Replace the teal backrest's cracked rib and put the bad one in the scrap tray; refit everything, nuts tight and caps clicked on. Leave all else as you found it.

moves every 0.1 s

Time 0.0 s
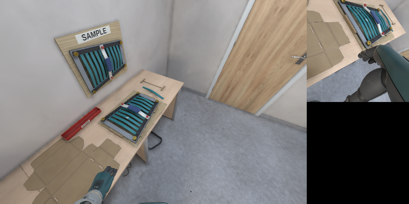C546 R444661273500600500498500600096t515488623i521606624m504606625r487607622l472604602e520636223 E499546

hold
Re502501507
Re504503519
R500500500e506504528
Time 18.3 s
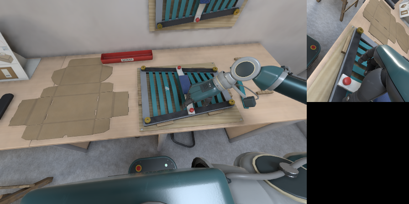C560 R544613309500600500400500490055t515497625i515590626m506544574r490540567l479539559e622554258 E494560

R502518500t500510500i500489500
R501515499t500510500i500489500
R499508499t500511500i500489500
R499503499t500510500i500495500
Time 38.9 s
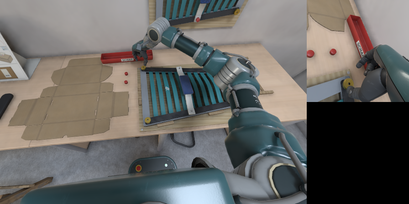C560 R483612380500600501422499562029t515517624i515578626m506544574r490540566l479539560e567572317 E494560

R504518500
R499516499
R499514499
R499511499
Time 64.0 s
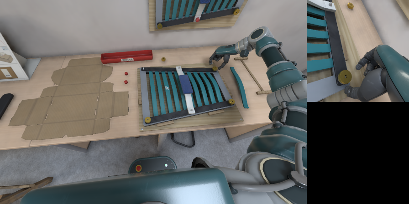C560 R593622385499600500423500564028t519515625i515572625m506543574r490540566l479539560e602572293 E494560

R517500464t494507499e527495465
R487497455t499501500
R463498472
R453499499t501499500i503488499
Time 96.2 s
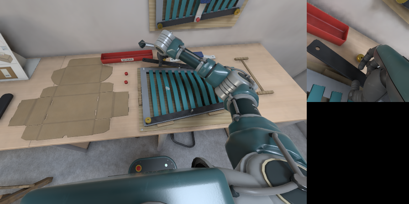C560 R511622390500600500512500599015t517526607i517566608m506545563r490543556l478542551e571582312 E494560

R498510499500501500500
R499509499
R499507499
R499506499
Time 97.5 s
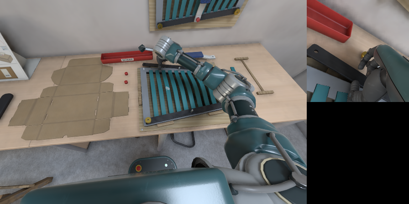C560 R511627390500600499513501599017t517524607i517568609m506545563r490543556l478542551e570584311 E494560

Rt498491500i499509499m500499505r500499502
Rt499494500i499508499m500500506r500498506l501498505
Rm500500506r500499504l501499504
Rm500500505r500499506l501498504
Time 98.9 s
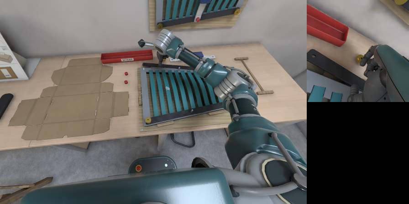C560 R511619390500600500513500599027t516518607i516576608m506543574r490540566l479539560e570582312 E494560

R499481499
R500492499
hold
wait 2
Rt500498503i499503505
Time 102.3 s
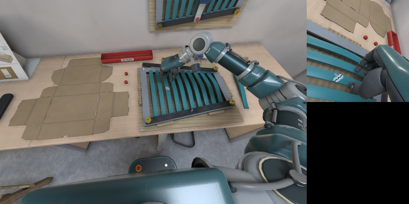C560 R517613347500600501400500507013t515527625i515566626m506543575r490540566l478539560e599575294 E494560

R502510481499480500500
R501510490500489500500
R500509496
R499507499
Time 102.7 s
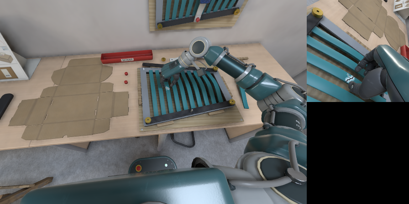C560 R518616343500600501401500489013t515527625i515566626m506543575r490540566l478539560e599577293 E494560

R499504499
hold
hold
hold
R500503501
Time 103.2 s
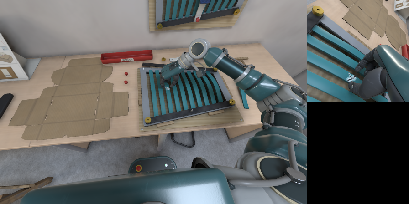C560 R518618342500600500401500489013t515527625i515566626m506543575r490540566l478539560e599578293 E494560

R500506502
R500508502
R499507500
R499507499
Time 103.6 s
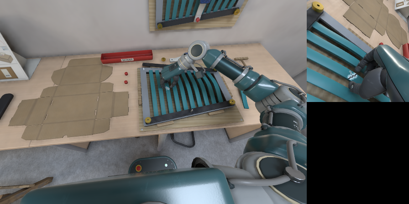C560 R518621343500600500401500489013t515527625i515566626m506543575r490540566l478539560e599579293 E494560

R499506499t499503500i500496500
R499504499t499505500i500494500
R499503499t500505500i501494500
Rt501503499i501496499
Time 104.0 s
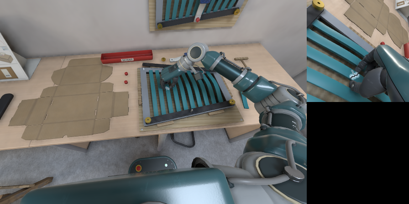C560 R518623343500600501401500489009t515530625i515563626m506543575r490540566l478539560e598579293 E494560

Rt501511497i502489496m500500498r500500498l501500498
Rt502518494i503482493m500500497r500500497l501500497
Rt502520493i503480492m500500497r500500497
Rt502520493i503480493m500500497r500500497l501500497
Rm500500497r500500497
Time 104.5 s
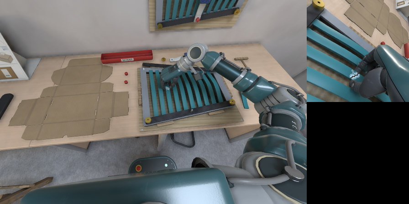C560 R518623343500600500401500489007t515531624i515562625m506544571r490540563l479539557e598580293 E494560

Rm500500497r500500497l500500498
R500499499m500500497r500500497l500500498
R500497498501500500500
R499496498502500500500m500500497r500501497l500501498
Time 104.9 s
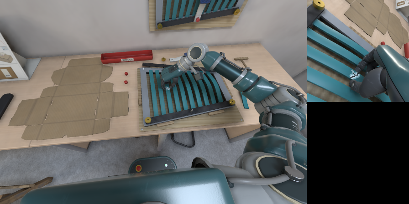C560 R518623343500600500401500489007t515531624i515562625m507544568r490540560l479539554e599579293 E494560

R499496499503500500500
R499497501m500500497l500501498
R499498502m500500497r499501499
R499499503
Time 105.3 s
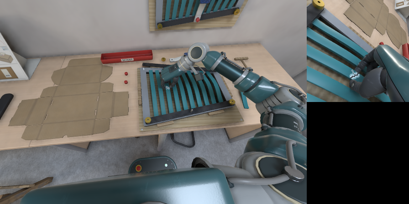C560 R518622344500600503401500489007t515531624i515562625m507544565r491541557l479541552e599579293 E494560

R499499504
R498499504m500501499r500501499l500501499
R498499504
R498498504501500500500
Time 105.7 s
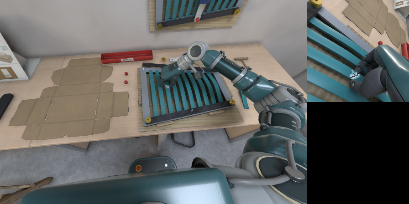C560 R518622346500600503401500489008t515531624i515562626m507545563r490542556l478542551e598579294 E494560

R499497504
R499496504
R499496503
R499494502
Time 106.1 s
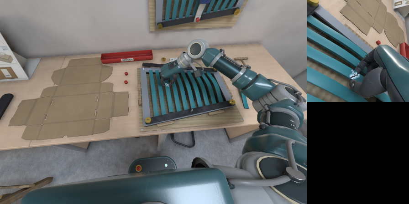C560 R518621348500600504401500489008t515531624i515562626m507545562r490542556l478542551e597579295 E494560

R499493500498500500500
R499495500
hold
R499499499
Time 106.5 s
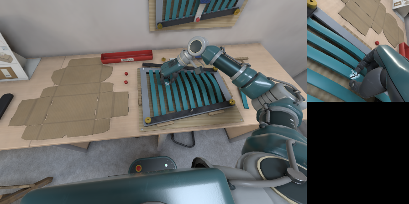C560 R518619348499600502401500489008t515531624i515562626m507545562r490542556l478542551e596579295 E494560

hold
hold
R499495499
R499491499
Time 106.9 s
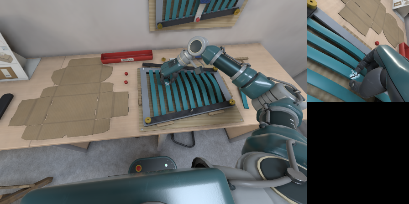C560 R518618348499600502401500489008t515531624i515562626m507545562r490542556l478542551e596579295 E494560

R499487499
R498486500500501500500
R489481509501507501500e497492507
R479478519502515502500
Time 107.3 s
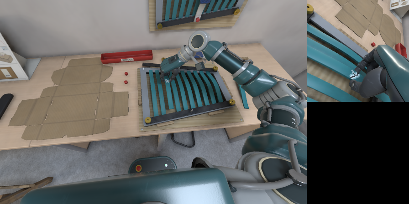C560 R516613349499600503400499493008t515531624i515562626m507545562r490542556l478542551e596576297 E494560

R469482529503521503500
R465489533503524504500
R463494535504526505500
R463496535504527505500
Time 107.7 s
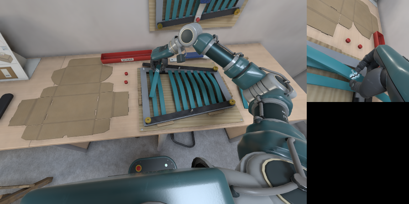C560 R503607363495600507403494524008t515531624i515562626m507545562r490542556l478542551e589576304 E494560

R462498535504527505500
R462499536505527505500
R462500536505526505500
R462502535505526505500
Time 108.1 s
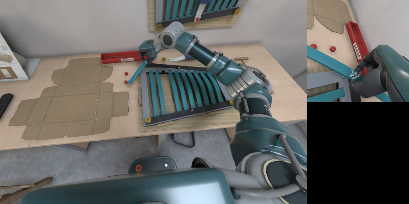C560 R490607376493599514417486553008t515531624i515562626m507545562r490542556l478542551e576578311 E494560

R462503535504527504500
R462504535504527504500
R462504535505527504500
R463506535505527505500
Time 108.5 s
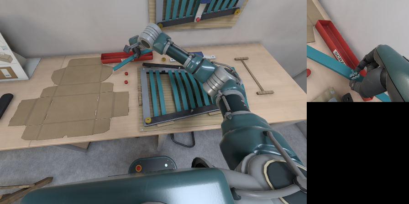C560 R476608391492598521442479579008t515531624i515562626m507545562r490542556l478542551e557581317 E494560

R462507535505527505500
R463508534504526504500
R467510529504523503500
R474511523504519502500e446486499
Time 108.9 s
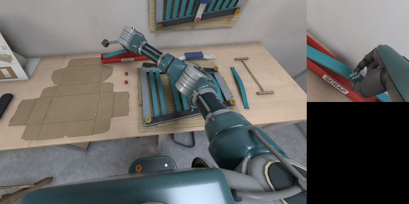C560 R461611406495596528475472593008t515531624i515562626m507545562r490542556l478542551e531581319 E494560

R486508513503511501500
hold
hold
hold
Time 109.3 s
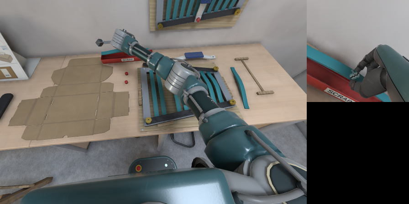C560 R456614411497595531488469594008t515531624i515562626m507545562r490542556l478542551e524578319 E494560

hold
hold
R501505501500500501500e499498501
R503511504500500502500e500497501
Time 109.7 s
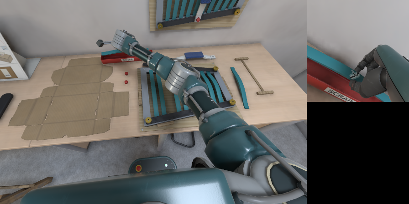C560 R457615412496595531488469594008t515531624i515562626m507545562r490542556l478542551e524578319 E494560

R503514504e500497500
R501514501e498498500
R499513499e497499499
R499512498e497500499
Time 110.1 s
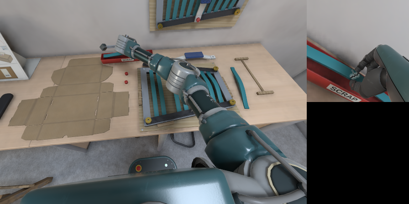C560 R457621413495595531488469594008t515531624i515562626m507545562r490542556l478542551e524577319 E494560

R499511498e497500499
R500510499e496499499
R500507499e497498499
R500506498e497498500
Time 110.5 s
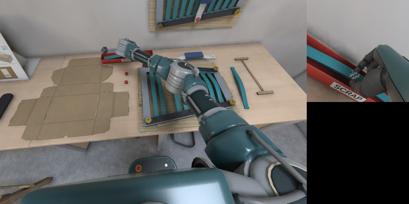C560 R457625413495595531488469594007t515531624i515562626m507545562r490542556l478542551e523577319 E494560

hold
Rt502514496i502484495r500501500
R500500499t501505499i501495499
Rt500499500i500501500r500499500e498497501
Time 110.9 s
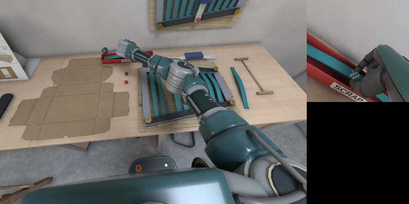C560 R457626413495595530488469594008t515531624i515564626m507545562r490543556l478542551e523576319 E494560

Rt500499500i500501500r500499500
R500500499t500498500i500501500
Rt500497500i500501500
Rt500496500i500501499
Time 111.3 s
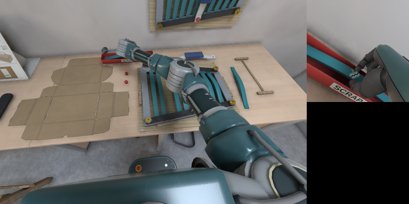C560 R457626413495595530488469594010t516531624i515566626m507545562r490542556l478542551e524575320 E494560

hold
Rt499495500
hold
Rt499495500i500501500
Rt499495501
Rt499494501
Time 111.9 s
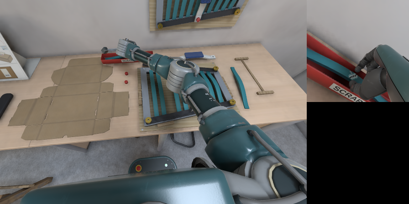C560 R457626413495595530488469594011t516529623i515565625m507545562r490542556l478542551e523575320 E494560

Rt499498501i500499500m499499512r500499510l501497509
Rt500506499i501492498m500499510r500499508l501498507
Rt501513497i502486496m500500504r500500503l500500503
Rt500497501i500503501m500500502r500500502l500500502
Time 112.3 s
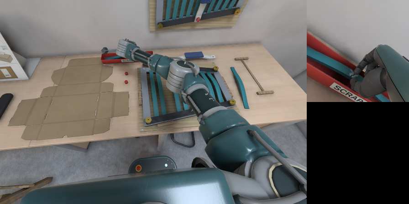C560 R457626413495595530488469594000t516536622i517556623m507544571r490541563l479540557e523575320 E494560

Rm500500502l500500502
Rt499491502i498511503l500500502
Ri499504501m500500502r500500501l500500501
Rt499495501
R500498499t500495501
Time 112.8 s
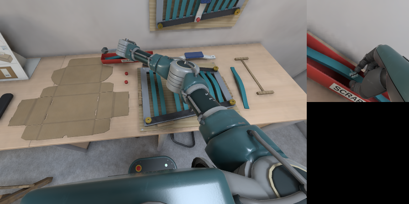C560 R457626413495595530488469594010t515529624i515565625m507543574r490540566l478539559e524575320 E494560

R500494499i499503500
R500489499t500496500e501492503
R500484499t500498500
R500481499t500501500i500499500
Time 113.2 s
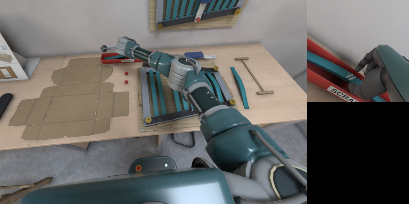C560 R457623413495595530488469594016t515525625i515567625m507544574r490540566l478539559e525573320 E494560

R500480498t500502500i500499500
R500480496498500500500
R501479487494500499500e506485505
R501479477489500498500t500501500e509482505
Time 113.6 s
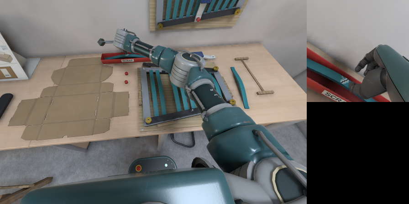C560 R457614411495596527488472595014t515526625i515567625m507544574r490540566l478539559e527569322 E494560

R503484467484500497500e509484505
R503492463481500497500
R503501468484500497500
R502507477488500498500
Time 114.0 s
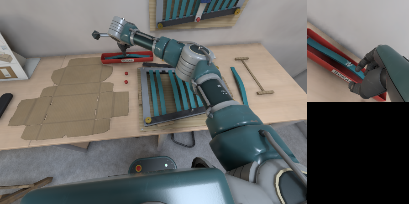C560 R459610398499600506488494599013t515527625i515567625m507544574r490540566l478539559e531564323 E494560

R500506488
R499502495497500499500
hold
hold
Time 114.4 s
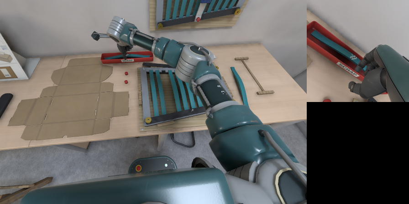C560 R459612394500600500488500599013t515527625i515567625m507544574r490540566l478539559e531565323 E494560

hold
hold
R501500499
hold
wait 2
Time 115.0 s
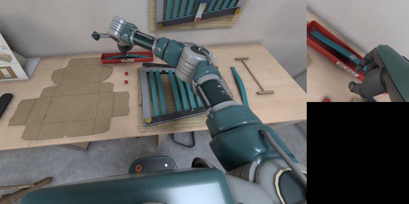C560 R459612394500600500488500599013t515527625i515567625m507544574r490540566l478539559e531565323 E494560

B500498500
B499490500
B497479500
B496471500
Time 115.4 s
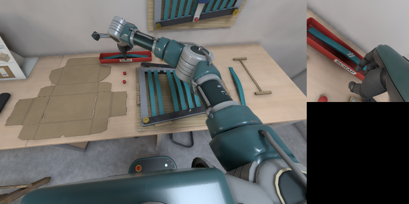C560 R460612394501600500488500599013t515527625i515567625m507544574r490540566l478539559e531565323 E494560

B496475500
B498487500
hold
R494501499
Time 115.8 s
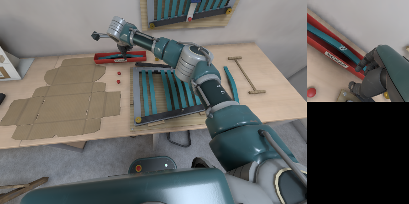C560 R458612394500600500488500599013t515527625i515567625m507544574r490540566l478539559e530565323 E494560

hold
hold
hold
hold
